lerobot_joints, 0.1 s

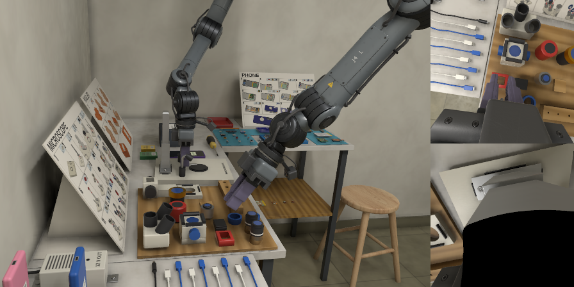R joints 22 10 -71 60 -40 -51 113, 308 -32 52, 0 0 -100, -17 -99 0, 11. L joints -24 54 -36 90 8 -15 54, 292 401 116, 57 -6 -82, -10 -100 0, 17. Torso joints 698. Base. Camera 582 1158 515, -29 -91 -31, -96 29 5
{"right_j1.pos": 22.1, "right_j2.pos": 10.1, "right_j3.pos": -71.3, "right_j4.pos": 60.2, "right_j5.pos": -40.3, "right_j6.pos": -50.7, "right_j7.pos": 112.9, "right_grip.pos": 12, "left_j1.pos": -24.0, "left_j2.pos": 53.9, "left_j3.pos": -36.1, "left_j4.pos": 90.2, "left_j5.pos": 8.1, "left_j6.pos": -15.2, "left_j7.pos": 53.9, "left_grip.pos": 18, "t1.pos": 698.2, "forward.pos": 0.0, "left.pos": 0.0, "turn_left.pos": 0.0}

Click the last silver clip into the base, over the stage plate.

{"right_j1.pos": 22.3, "right_j2.pos": 9.9, "right_j3.pos": -71.6, "right_j4.pos": 59.6, "right_j5.pos": -40.0, "right_j6.pos": -50.2, "right_j7.pos": 112.3, "right_grip.pos": 0, "left_j1.pos": -24.0, "left_j2.pos": 53.9, "left_j3.pos": -36.1, "left_j4.pos": 90.2, "left_j5.pos": 8.1, "left_j6.pos": -15.1, "left_j7.pos": 54.0, "left_grip.pos": 18, "t1.pos": 698.2, "forward.pos": -0.2, "left.pos": -0.1, "turn_left.pos": 0.0}
